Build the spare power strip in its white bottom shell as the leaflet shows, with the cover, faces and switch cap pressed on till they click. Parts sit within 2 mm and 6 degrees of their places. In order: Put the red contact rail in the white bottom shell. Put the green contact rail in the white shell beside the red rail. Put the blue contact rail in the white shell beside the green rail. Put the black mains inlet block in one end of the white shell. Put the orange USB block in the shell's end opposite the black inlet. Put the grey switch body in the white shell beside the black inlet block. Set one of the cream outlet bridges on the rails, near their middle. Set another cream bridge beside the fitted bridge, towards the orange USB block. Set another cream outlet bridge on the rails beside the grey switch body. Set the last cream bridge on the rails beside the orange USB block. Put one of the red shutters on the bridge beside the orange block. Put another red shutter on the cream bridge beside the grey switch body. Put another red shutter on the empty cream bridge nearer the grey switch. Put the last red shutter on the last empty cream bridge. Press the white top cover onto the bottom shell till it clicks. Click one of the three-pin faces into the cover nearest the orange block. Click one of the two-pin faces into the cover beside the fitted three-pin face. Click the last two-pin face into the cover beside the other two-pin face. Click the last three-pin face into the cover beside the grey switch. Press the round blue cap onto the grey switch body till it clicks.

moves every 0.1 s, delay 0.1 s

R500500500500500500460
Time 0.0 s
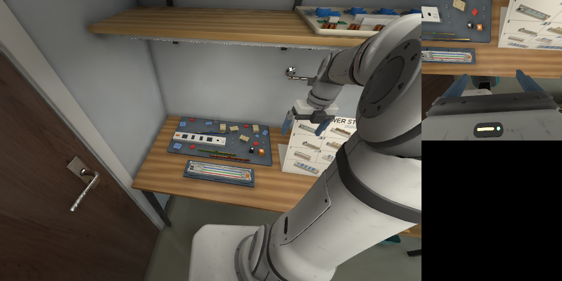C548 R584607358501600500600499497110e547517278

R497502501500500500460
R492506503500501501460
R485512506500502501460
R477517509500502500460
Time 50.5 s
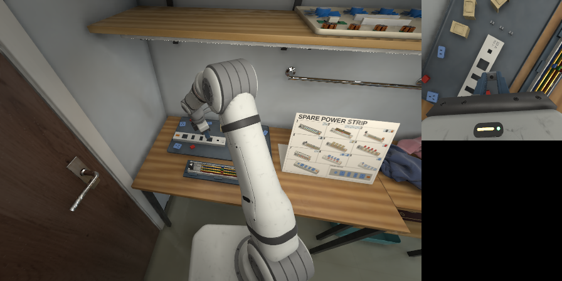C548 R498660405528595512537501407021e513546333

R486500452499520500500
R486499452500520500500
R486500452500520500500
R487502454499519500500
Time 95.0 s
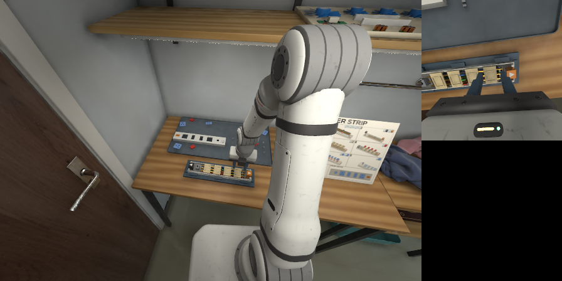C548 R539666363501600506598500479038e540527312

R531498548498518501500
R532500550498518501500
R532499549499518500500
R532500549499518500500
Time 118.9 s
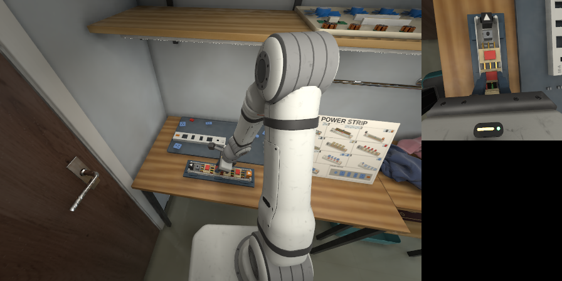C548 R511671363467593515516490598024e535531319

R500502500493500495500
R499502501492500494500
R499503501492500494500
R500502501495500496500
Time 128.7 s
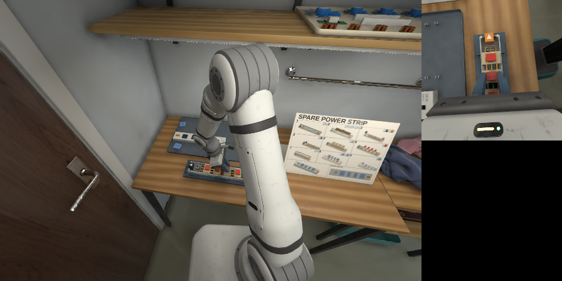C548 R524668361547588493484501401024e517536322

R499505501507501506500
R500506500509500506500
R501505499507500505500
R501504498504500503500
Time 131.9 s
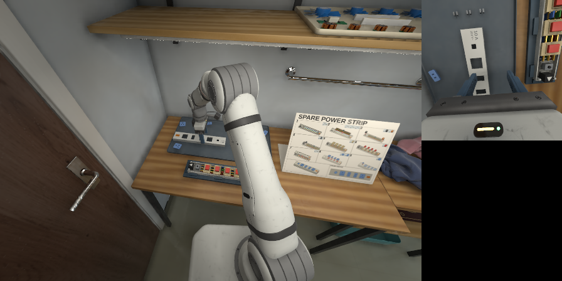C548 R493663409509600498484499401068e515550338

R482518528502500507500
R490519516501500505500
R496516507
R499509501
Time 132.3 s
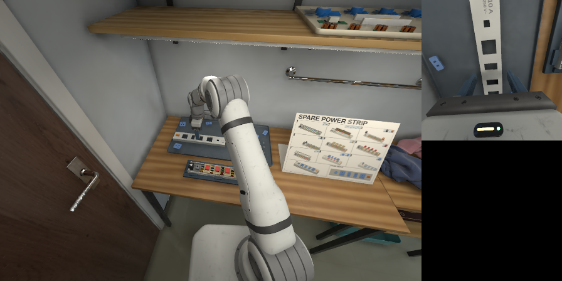C548 R487671419501600499484499401068e513561346

R500504499501500500500
hold
hold
R500506500
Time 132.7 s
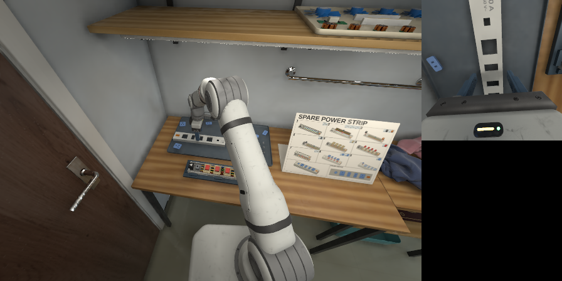C548 R487672419501600500484500401068e513562346

R500513500
R500518500
R500518500
R500515500
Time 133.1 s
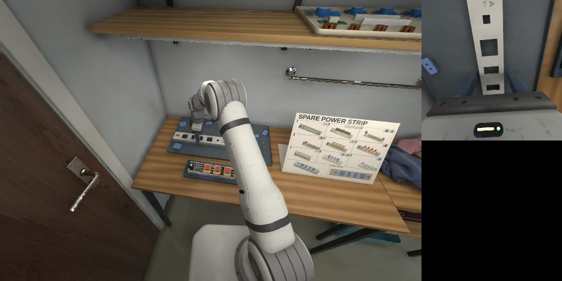C548 R487677419501600500484500401068e513564348

R500510500
R500504500
hold
hold
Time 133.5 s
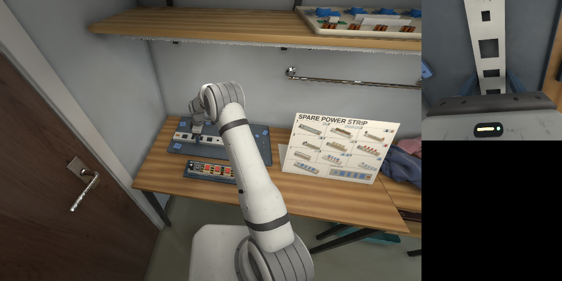C548 R487681419501600500484500401068e512567349

R500500500500500500460
R500500500500500500460
R500500500500500500460
hold
R500500499500501500460
R500500499500501500490
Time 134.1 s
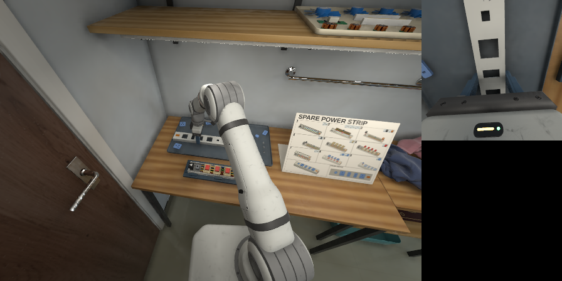C548 R487681419501600500484500401057e512567349

R500500500500500500490
R500500500500500500490
hold
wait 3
R500492500
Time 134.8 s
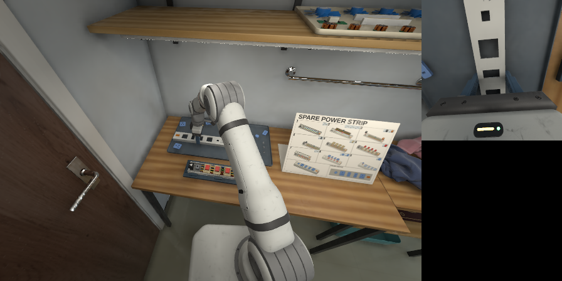C548 R487681419501600500484500401057e512567349

R500482500
R500469500
R501463500
R500473500
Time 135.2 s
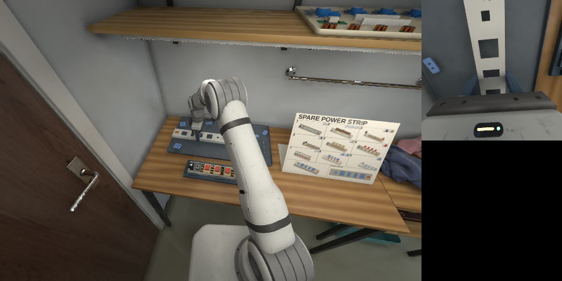C548 R487672419501600500484500401057e513563347

hold
R500500500500499500500
hold
hold
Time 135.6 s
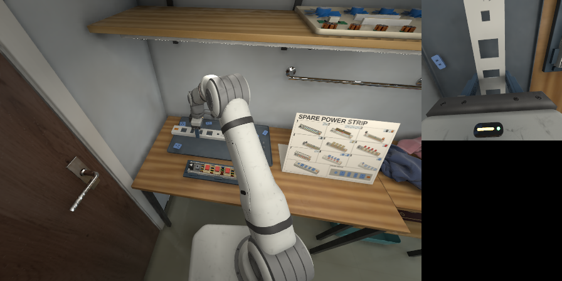C548 R487668419501600500484500401057e514560345

R501487498500497500500
R502477495500493500500
R504477492500489500500
R505486490500485500500
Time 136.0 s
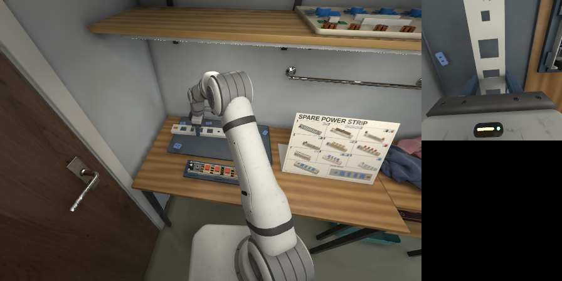C548 R487662418500600501491501400057e514557343

R505494489500482500500
R506497488500481500500
R506499487500480500500
R507500487499480500500
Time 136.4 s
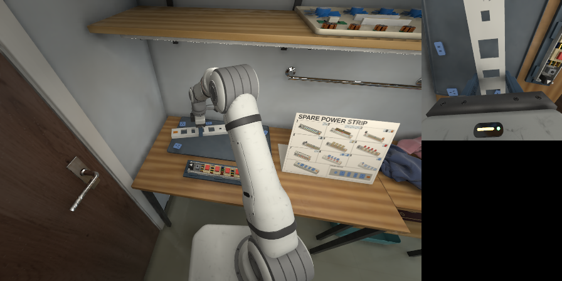C548 R490660413500600501516501401057e516552339

R506500487499480500500
R506499487500480500500
R506500487500480500500
R506499487500480500500
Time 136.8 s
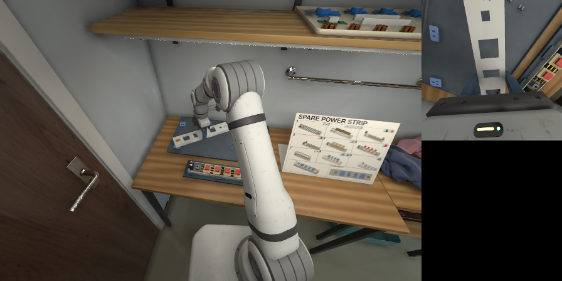C548 R492660408500600500544500410057e518548336

R506500487500481500500
R506500487500480500500
R506499487500480500500
R507499487499480500500
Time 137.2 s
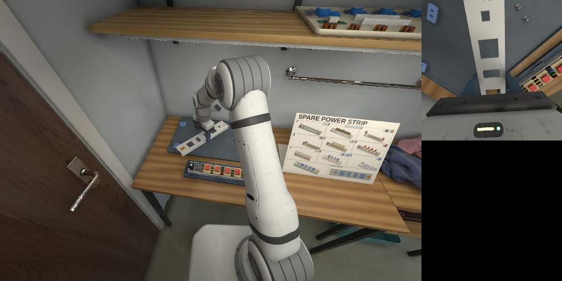C548 R495660403500600500568500427057e519545333

R506499487500480500500
R506500488500480500500
R506500487500480500500
R507500487500481500500
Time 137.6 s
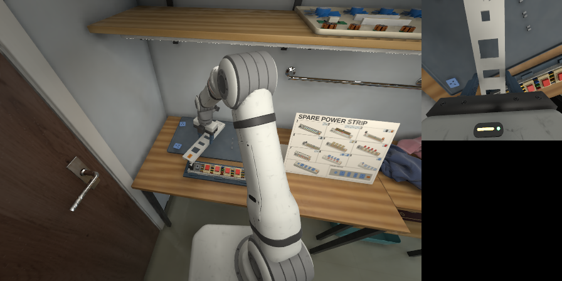C548 R497660398500600500586500449057e520542330

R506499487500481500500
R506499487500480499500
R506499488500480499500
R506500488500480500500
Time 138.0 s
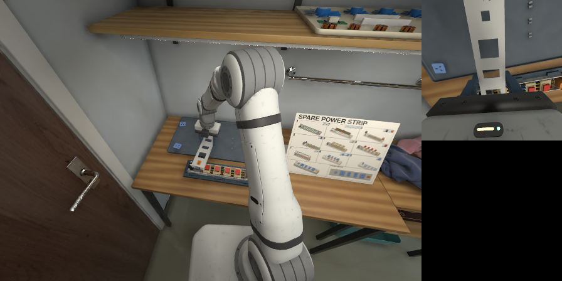C548 R500660392501600500598499479057e522538326

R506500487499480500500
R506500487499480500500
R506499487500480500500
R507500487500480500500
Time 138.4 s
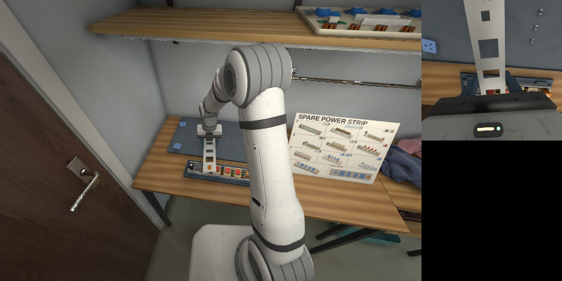C548 R502660387501600500600499505057e523536324

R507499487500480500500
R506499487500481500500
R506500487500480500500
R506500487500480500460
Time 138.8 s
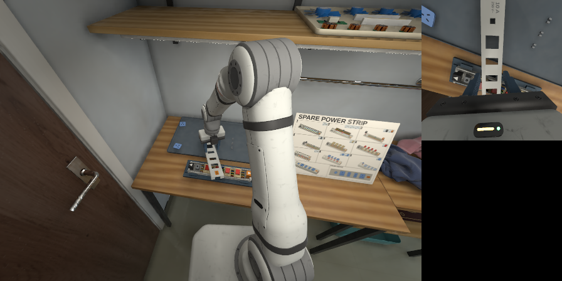C548 R505660382501600500594499533047e525534321

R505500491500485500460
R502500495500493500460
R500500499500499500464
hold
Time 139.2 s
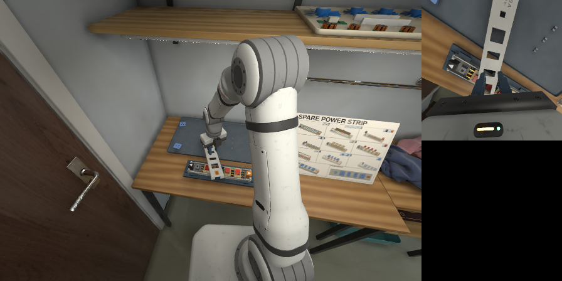C548 R506660379500600500587499549018e526532319

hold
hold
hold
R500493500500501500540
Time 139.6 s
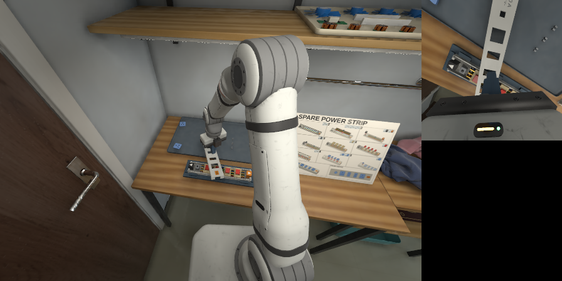C548 R506660379500600500588499548000e526532319

R499487501500502500540
R498486503500506500540
R497491505500510500540
R497496507500514500540
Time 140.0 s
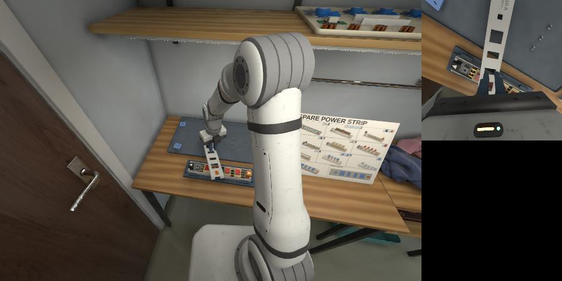C548 R506655380500600500591499541021e526531317

R496498508500517500540
R496499510500519500538
R495500510500520500500
R495500510500520500500
